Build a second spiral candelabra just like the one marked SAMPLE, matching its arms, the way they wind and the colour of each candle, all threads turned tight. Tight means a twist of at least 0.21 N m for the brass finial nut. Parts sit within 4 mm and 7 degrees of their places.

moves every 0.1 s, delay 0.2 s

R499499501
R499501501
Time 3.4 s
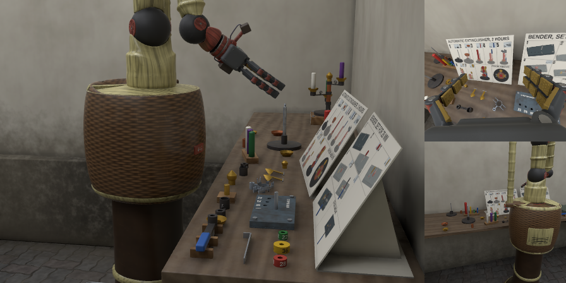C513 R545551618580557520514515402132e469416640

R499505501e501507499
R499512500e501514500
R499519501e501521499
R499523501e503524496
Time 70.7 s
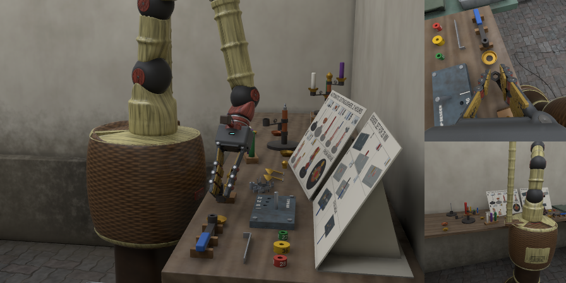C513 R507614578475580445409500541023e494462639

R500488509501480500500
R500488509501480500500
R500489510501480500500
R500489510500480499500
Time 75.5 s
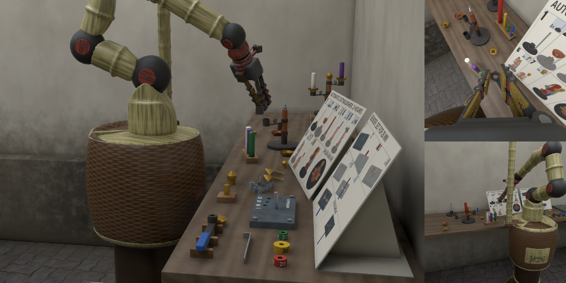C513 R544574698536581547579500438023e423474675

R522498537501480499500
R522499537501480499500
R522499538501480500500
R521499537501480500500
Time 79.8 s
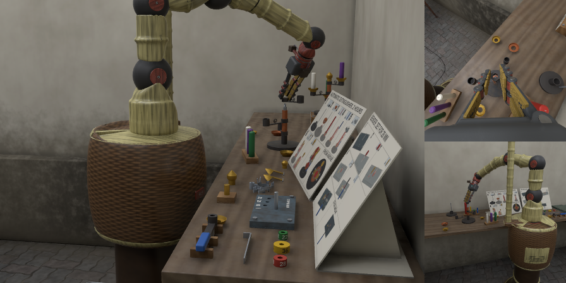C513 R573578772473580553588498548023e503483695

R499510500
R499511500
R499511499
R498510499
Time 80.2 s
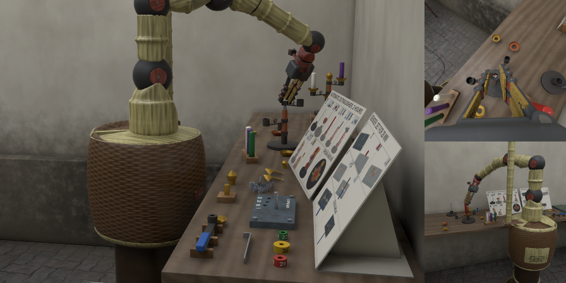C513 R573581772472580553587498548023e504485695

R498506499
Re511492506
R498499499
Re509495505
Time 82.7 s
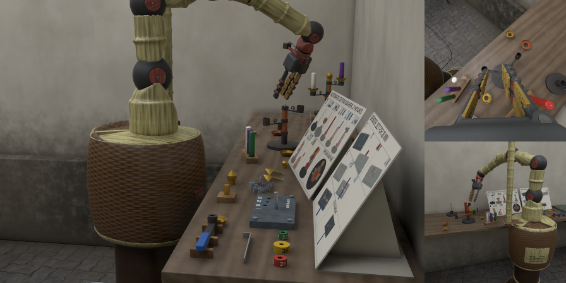C513 R567575757467584543577497564035e500476691

R475512451494481495500
R476512451495481495500
R477512451495481495500
R476513451495481494500
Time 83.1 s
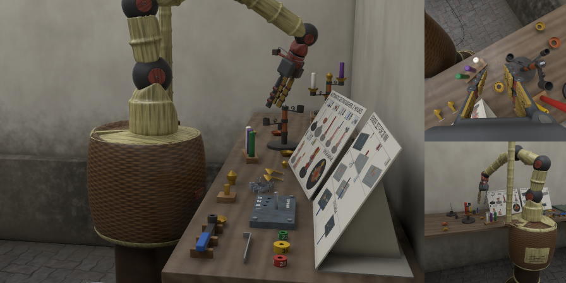C513 R557580737465589528558498582043e493473687

R476512452496481494500
R476512452496481494500
R477512451496481494500
R477513451497480494500
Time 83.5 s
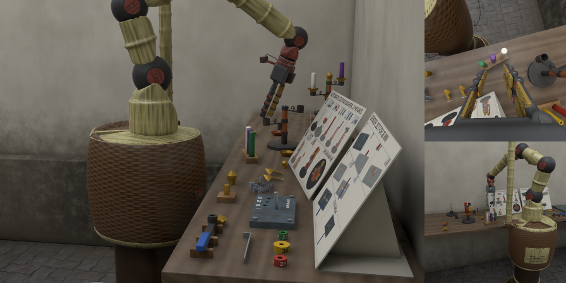C513 R548586717467593514535498594043e484471682

R476512452498480493500
R476512452498481493500
R476512452498481493500
R477512452499481494500
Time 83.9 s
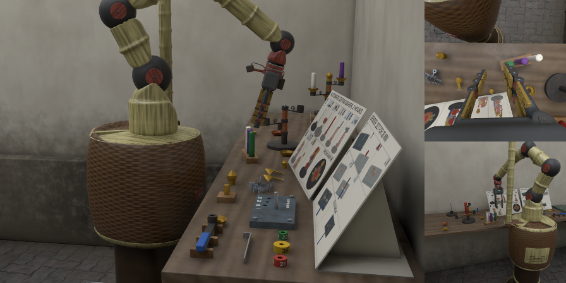C513 R539592698474597504508498600043e473468677

R477512452500481494500
R477512452500481493500
R477512452500481493500
R476512452501481494500
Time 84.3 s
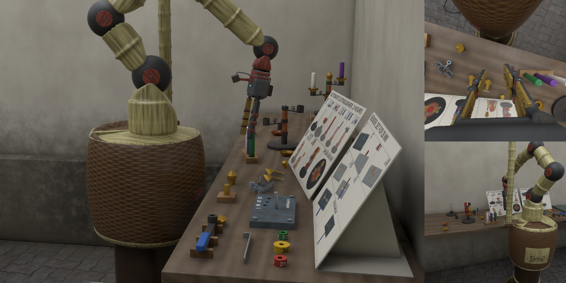C513 R531597678484599499482498598043e460467672

R477513452501481494500
R477513454501482494500
R479511458501484495500
R482511465501486496500
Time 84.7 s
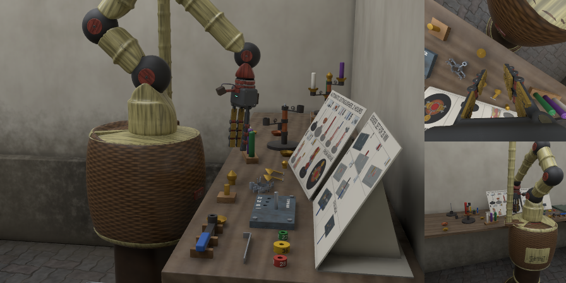C513 R522603658494600498456499590043e448467672

R489513477501489497500
R494514488500493498500
R497509496
R498503499
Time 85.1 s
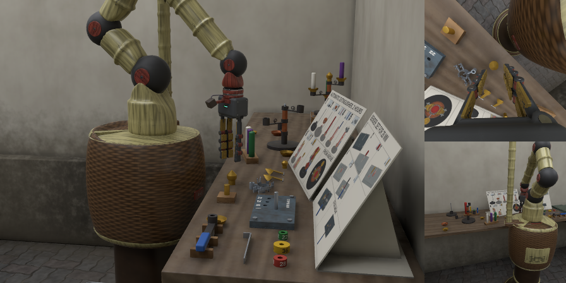C513 R516608646500600501441499581043e445468674

hold
hold
hold
hold
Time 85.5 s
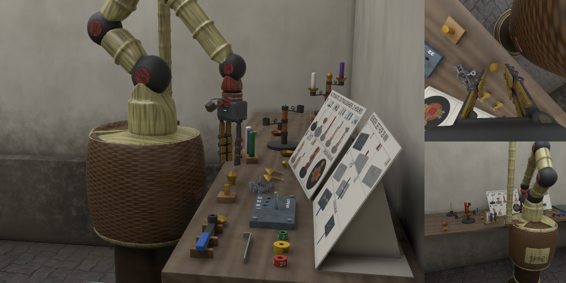C513 R516610645500600500440500580043e446469674

R499500500
hold
hold
hold
R499507499
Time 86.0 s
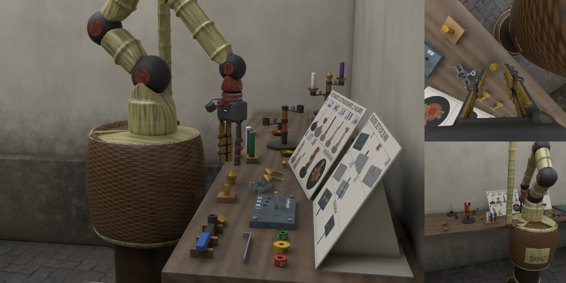C513 R516610645500600500440500580043e447469673

R499517499
R499522499
R499520499
R499517500
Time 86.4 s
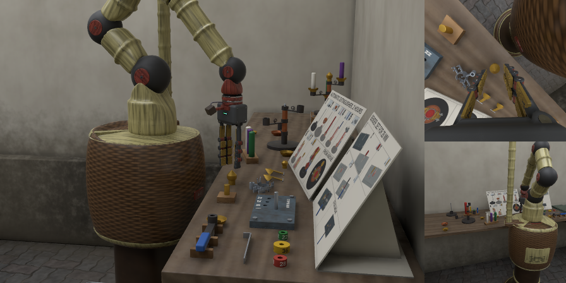C513 R516612645500600500440500580043e449470672

R498514500
R498508500
hold
hold
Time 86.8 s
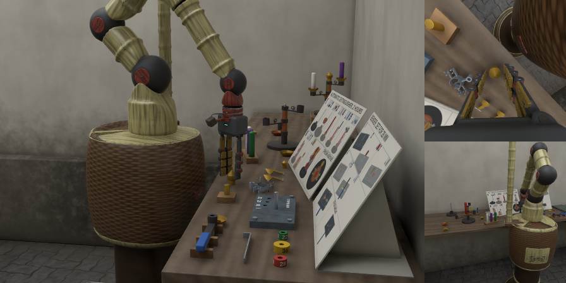C513 R516621645499600500440499580043e455472670

R499498499500500499460
R499499499500500500460
R499499499500500500460
hold
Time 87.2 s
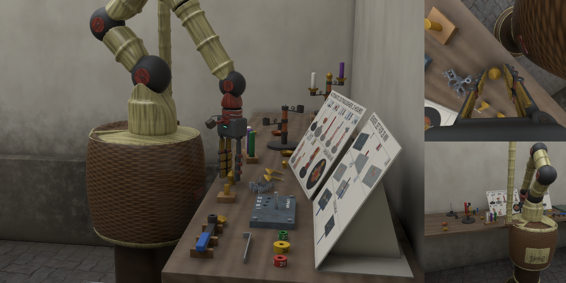C513 R516623645500600500440500580043e455473670

R499498500
R499498500500500500460
hold
hold
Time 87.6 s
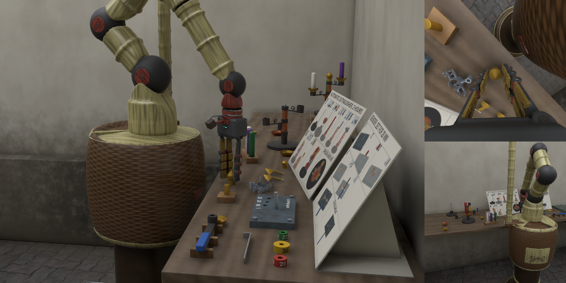C513 R516623645500600500440500580032e455473670

hold
hold
hold
hold
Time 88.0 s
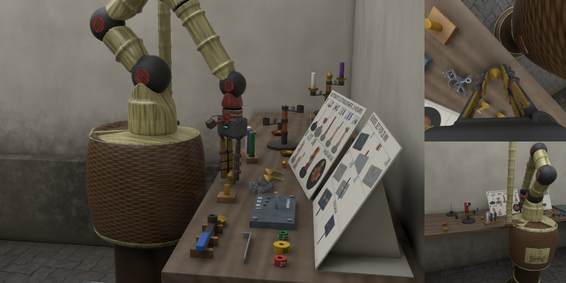C513 R516623645500600500440500580030e455473670

R499487501
R501476504500498500500
R506469515500492500500
R510468528500486500500
R514467538501483500500
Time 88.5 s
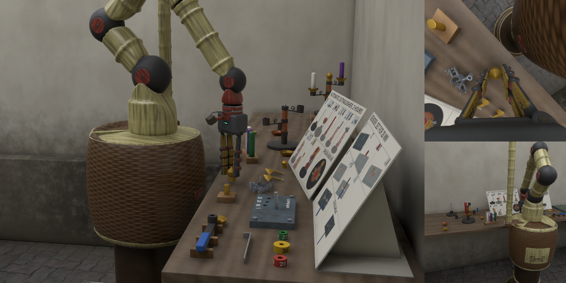C513 R516620646500600500440500580030e452471671

R516466543501481500500
R517466545502480500500
R518466545502480500500
R517466545502481500500
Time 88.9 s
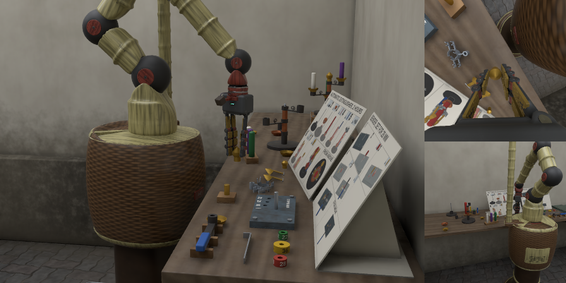C513 R522605660500600498423501564030e445466672

R517466546501480500500
R517468547502480500500
R519470548502480500500
R519472549502480501500e519496502
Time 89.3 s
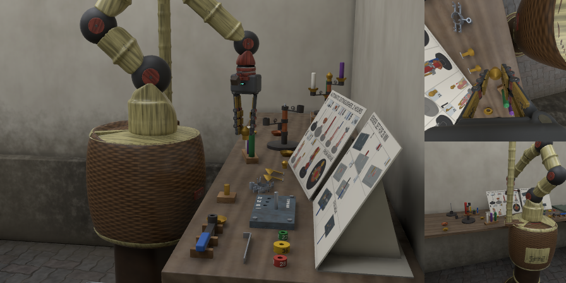C513 R529592679500600498408501540030e444463671

R519474550501480500500e522498505
R519478551501480500500e524499508
R520481552501480500500
R520485553502480500500
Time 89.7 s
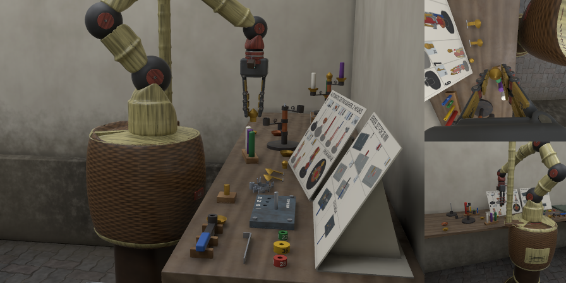C513 R537581700500600499401500512030e451461671

R520488554502480500500
R521491555502481500500
R520493555501481500500
R521496555501480499500
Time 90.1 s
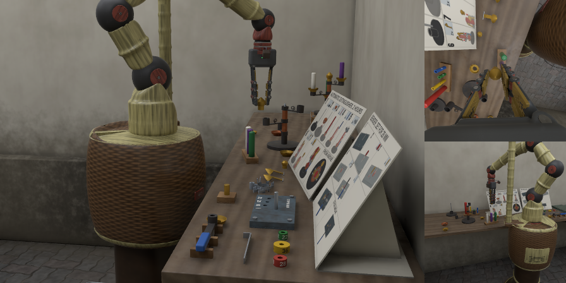C513 R546575722499600499401499484030e463460678

R521498555502480499500
R520499554502480499500
R520498554501480499500
R520498554501480499500
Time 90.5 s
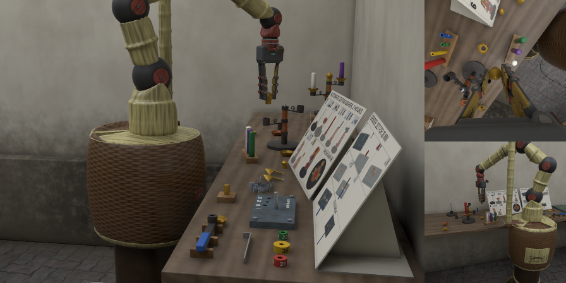C513 R555573745499600499410499457030e476462690

R520499553501481500500
R518499545502484500500
R514499535502487499500
R509500519502492499500
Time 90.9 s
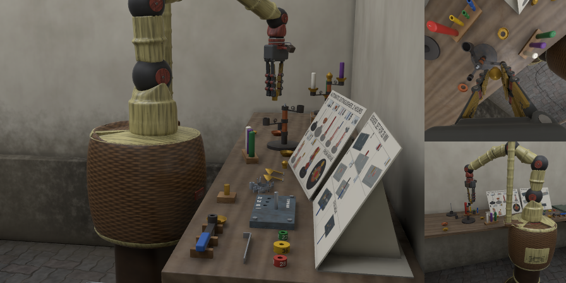C513 R563573767499600499425499434030e488468704

R506502505501496499500
R505502497
R504501497500499500500
R502500499500499500500
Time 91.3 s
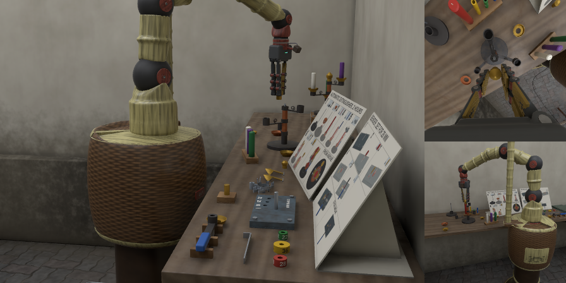C513 R568574777500600500434500425030e493471710

R501500500
hold
hold
hold
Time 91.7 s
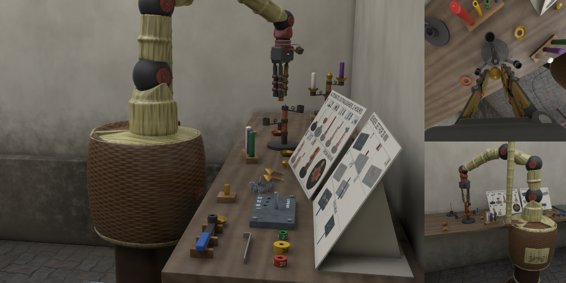C513 R570575776500600500435500424030e495472710

hold
R503498495
R507499490
R508499489
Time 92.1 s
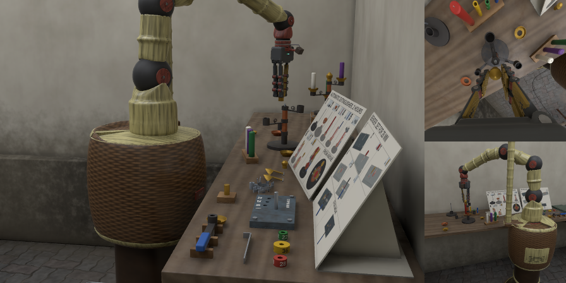C513 R570575776500600500435500424030e495472710

R505499491
R502500496500500499500
R499503499
R498505500
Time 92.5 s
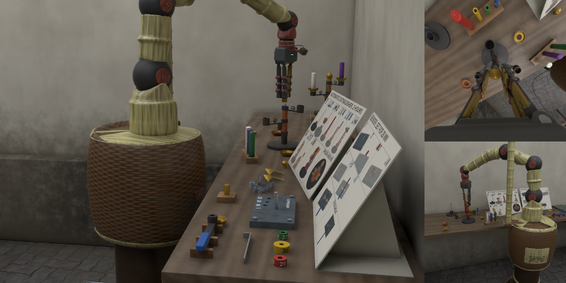C513 R573576772500600500435500424030e496472709

R498506499
R498504499
R498502499
R498500499
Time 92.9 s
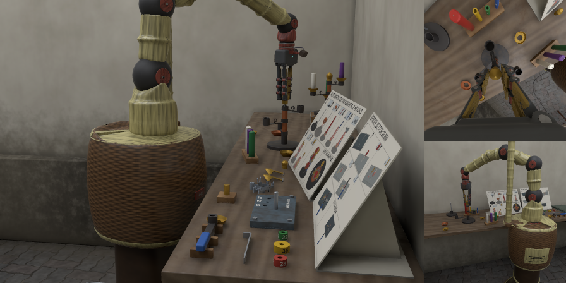C513 R573579772500600500435500424030e496473709

hold
hold
R498500499500521500500
R498500499500543500500
R498500499500554499500
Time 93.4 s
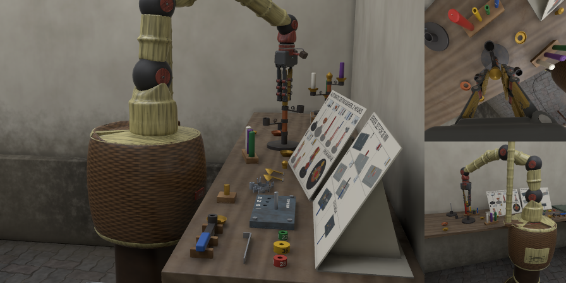C513 R573579772500600500435500424030e497473709

R498500499500555499500
R498500499500555499500
R498500500500555499500
R498500500500555499500
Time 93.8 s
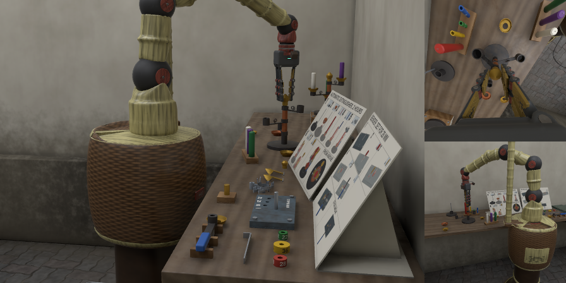C513 R573579772500600500402500482030e497473709

R498500500500555499500
R498500500500555499500
R499500500500555499500
R499500500499555499500
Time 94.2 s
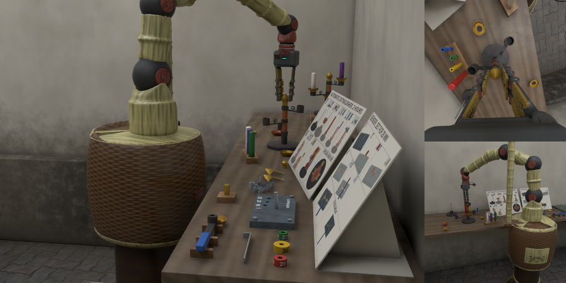C513 R573579772500600500417500556030e497473710

R499500500499555499500
R499500500499554499500
R499500499500554499500
R499500499500555499500
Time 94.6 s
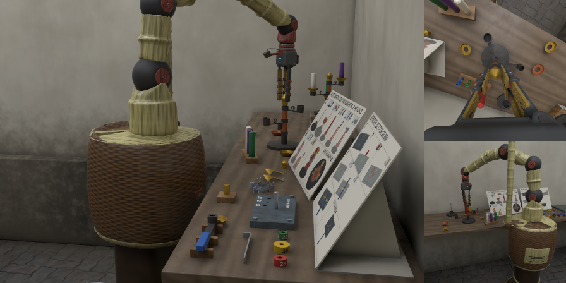C513 R573579772500600500481500598030e497472710

R499500499499555500500
R499500499500555500500
R499500499500555500500
R499500499499555500500
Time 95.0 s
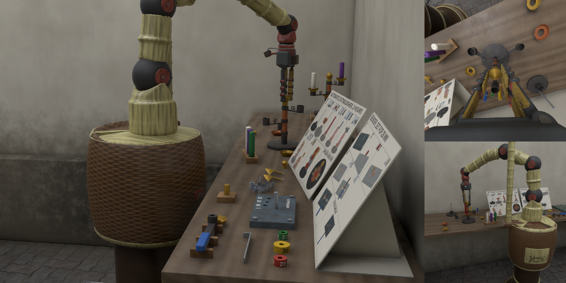C513 R573579773500600500555500584030e497472710

R499500499499555500500
R499500499499555500500
R499500499500555500500
R499500498500555500500
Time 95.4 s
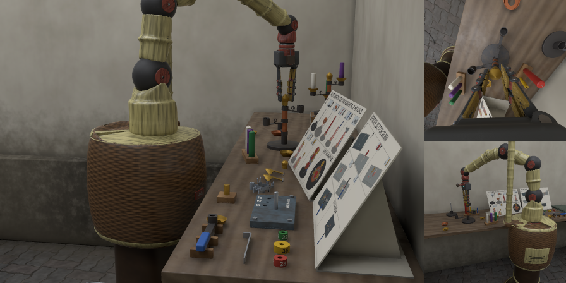C513 R573579773500600500598500521030e498472710

R499500498500551500500
R499500499499533500500
Re499519500
R498500499500503500500
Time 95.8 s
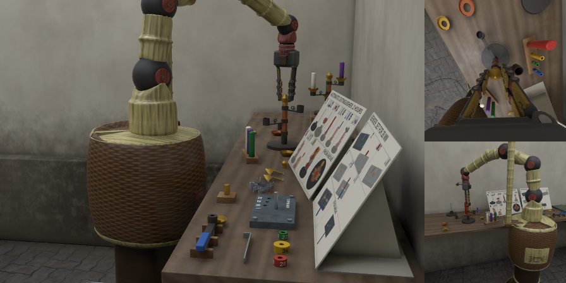C513 R573579773500600501585500448030e498471710

hold
hold
R498500499500500499510
R498500499500500499508
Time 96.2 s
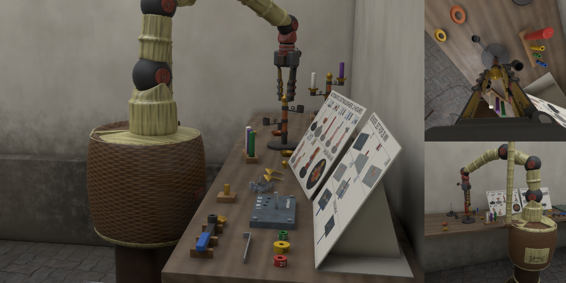C513 R573579773500600500578500438030e498472710

Re501516501
Re501515502
Re502513501
Re502511502
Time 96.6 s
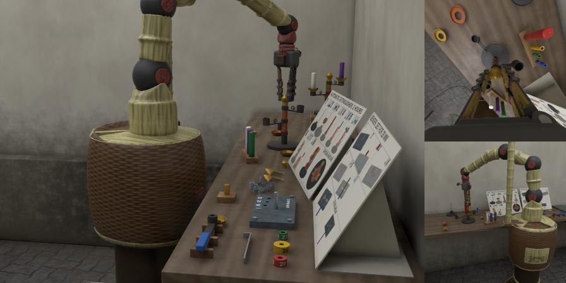C513 R573580773500600500578500438033e497472710

R498498499500496500500
R498498499500478500500
R499497499500458500500
R499497499500448500500
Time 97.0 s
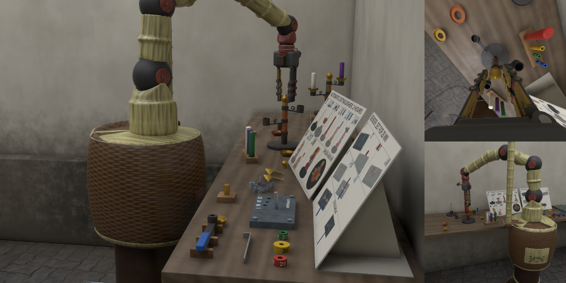C513 R573580773501600500579500438038e497473709

R498498499500446500500
R498499499500446500500
R498498499500446500500
R498498499500446501500
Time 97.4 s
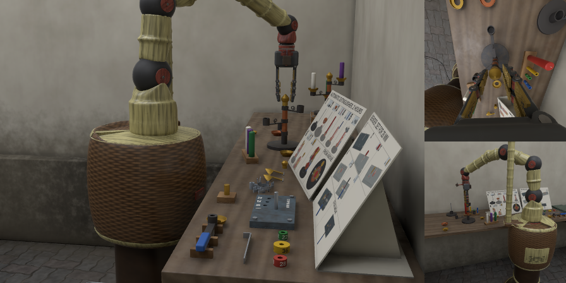C513 R573580772500600500600500502038e497473709

R499498499500445501500
R499498499500445500500
R499498500500446500500
R498498500500446500500
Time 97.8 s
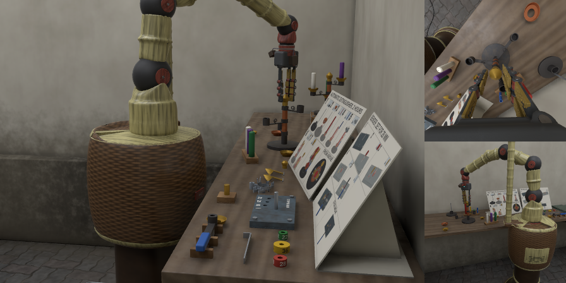C513 R573580772500600500570500572038e497472710

R498498500500446500500
R498498499500446500500
R499498499500445500500
R499498499500445500500
